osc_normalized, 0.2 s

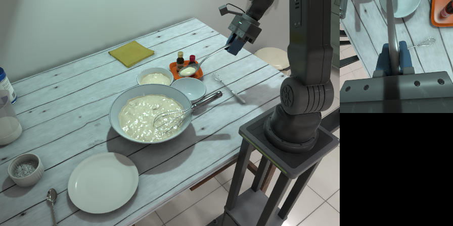R 345 -110 948, 4 57 -82, 95 -26 -14, 14. Camera -240 541 1506, 58 -39 -71, -57 -82 -1

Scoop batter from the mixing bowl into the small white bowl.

[0.012, -0.014, 0.070, -0.201, 0.103, -0.016, 1.00]
